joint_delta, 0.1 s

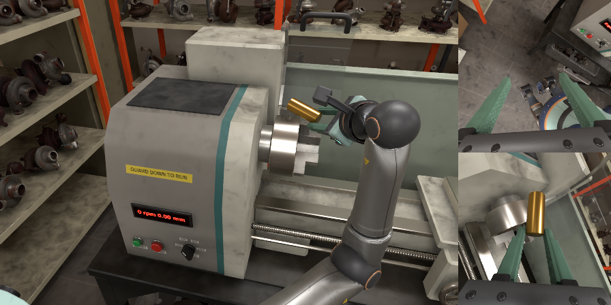R joints 151 88 -65 90 -109 113 -44, 269 -604 1347, 85 -29 -45, 9 -74 66, 30. L joints 157 48 -109 78 -42 105 31, 374 243 1316, 26 -35 -90, -20 -93 31, 80. Torso joints 310. Camera -141 -146 1678, 70 -41 -58, -51 -86 -1

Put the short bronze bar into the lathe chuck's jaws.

R509567526482518479344471 L500500500499500501499500
